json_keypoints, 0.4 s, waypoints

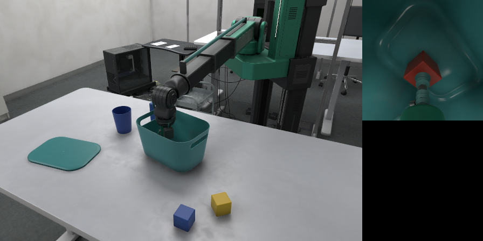R 619 619 872, 0 0 -100, -99 -13 0, 0. Camera 726 1423 1421, -17 -86 -48, -98 21 -2
{"arm": {"points": [618.5, 619.1, 991.6, 628.7, 620.5, 871.7, 608.8, 617.8, 871.6]}}

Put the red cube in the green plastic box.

{"arm": {"points": [618.6, 619.1, 999.6, 648.5, 623.1, 879.7, 589.0, 615.1, 879.6]}}
